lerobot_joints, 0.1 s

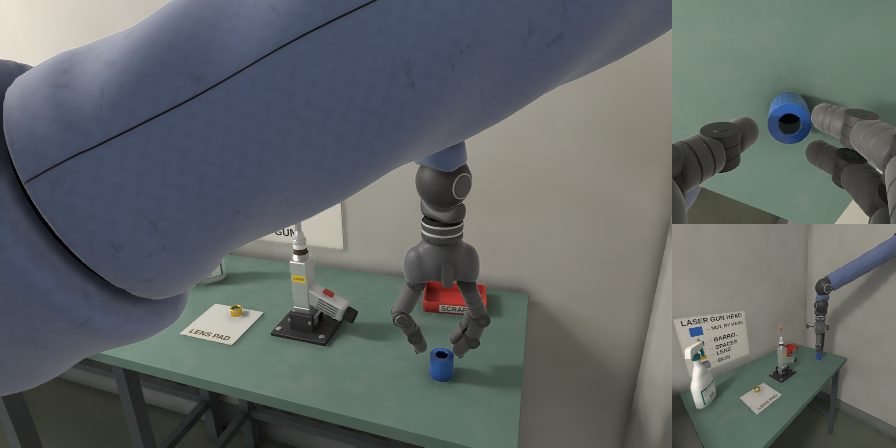R joints 3 115 -24 120 -60 12 -147, 470 -675 68, 0 0 -100, -9 -100 0, 37, tips 0 -31 177, 15 30 178, -15 28 178. Torso joints 438. Base. Camera -152 -473 525, 93 -7 -36, -10 -99 -6
{"j1.pos": 3.0, "j2.pos": 115.0, "j3.pos": -23.6, "j4.pos": 119.9, "j5.pos": -60.4, "j6.pos": 11.7, "j7.pos": -147.4, "grip.pos": 24, "thumb_x.pos": 0.0, "thumb_y.pos": -30.6, "thumb_z.pos": 176.9, "index_x.pos": 15.2, "index_y.pos": 29.7, "index_z.pos": 178.5, "middle_x.pos": -15.2, "middle_y.pos": 28.3, "middle_z.pos": 178.2, "t1.pos": 438.0, "forward.pos": 0.0, "left.pos": 0.0, "turn_left.pos": 0.0}

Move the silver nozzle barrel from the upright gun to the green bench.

{"j1.pos": 3.0, "j2.pos": 117.6, "j3.pos": -19.3, "j4.pos": 120.7, "j5.pos": -62.6, "j6.pos": 14.9, "j7.pos": -146.0, "grip.pos": 26, "thumb_x.pos": 0.0, "thumb_y.pos": -31.6, "thumb_z.pos": 176.9, "index_x.pos": 15.2, "index_y.pos": 29.6, "index_z.pos": 178.4, "middle_x.pos": -15.2, "middle_y.pos": 30.3, "middle_z.pos": 178.2, "t1.pos": 438.0, "forward.pos": 0.0, "left.pos": 0.0, "turn_left.pos": 0.0}
